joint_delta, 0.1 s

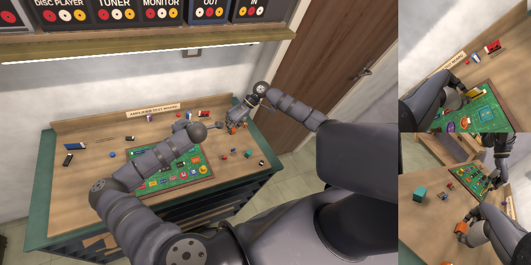R joints 60 40 -61 79 101 -80 -71, 540 -174 48, 0 1 -100, -20 98 1, 14, tips 15 26 125, 15 67 126, 6 44 74, -10 40 66, -21 39 59. L joints 56 29 -69 112 23 -92 73, 540 73 71, 8 0 -100, -99 -6 -8, 0, tips 16 -37 125, 16 -58 126, 7 -44 67, -10 -41 59, -21 -41 54. Torso joints 718. Camera 78 252 739, 55 -29 -78, -34 -93 11

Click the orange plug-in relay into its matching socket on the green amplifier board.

R500500500499500500499486t501513496i502487496m500500497r500500497l500500497 L519491519491530479486505t500505500i499498500m500501503r500500502l500501502
